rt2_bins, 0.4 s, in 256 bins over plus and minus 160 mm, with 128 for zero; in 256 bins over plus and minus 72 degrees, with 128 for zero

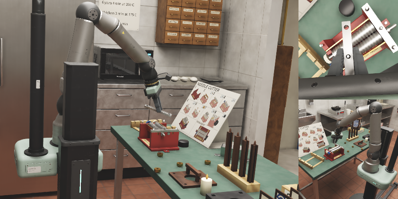R 96 -431 1025, -3 -34 -94, -81 56 -18, 16. Camera -1562 329 1407, 90 -38 -18, -38 -92 7

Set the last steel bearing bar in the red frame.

0 168 122 105 116 153 171 254
